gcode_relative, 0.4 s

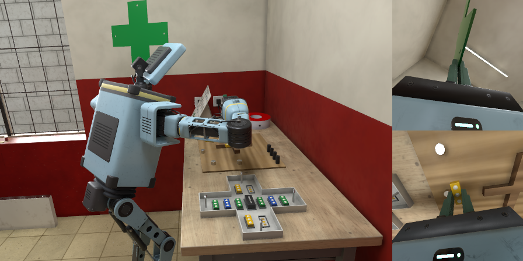R 387 -334 107, 1 -1 -100, 56 83 0, 19. L 345 343 477, 7 3 100, -87 -49 8, 4. Base. Camera -624 -1240 635, 62 72 -32, 75 -66 -5

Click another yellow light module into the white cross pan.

T1 G91 G1 X-42.4 Y-86.6 Z0.3 A0.0 B0.2 C-17.9 S0.0
T2 G91 G1 X0.0 Y0.0 Z0.0 A0.0 B0.0 C0.0 S0.4
